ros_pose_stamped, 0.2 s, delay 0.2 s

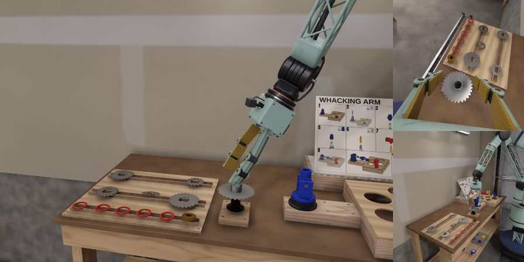R 420 576 143, -13 48 -87, 97 26 0, 103. Base. Camera -468 508 519, 94 19 -27, 20 -98 1
pose: {position: {x: 0.4197, y: 0.5765, z: 0.1432}, orientation: {x: -0.587, y: -0.767, z: -0.159, w: 0.204}}
gripper: {position: 0.1030}
base: {forward: 0.0000, left: 0.0000, turn_left: 0.000}

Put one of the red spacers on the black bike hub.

pose: {position: {x: 0.3823, y: 0.6628, z: 0.1556}, orientation: {x: -0.573, y: -0.778, z: -0.152, w: 0.209}}
gripper: {position: 0.0607}
base: {forward: 0.0000, left: 0.0000, turn_left: 0.001}
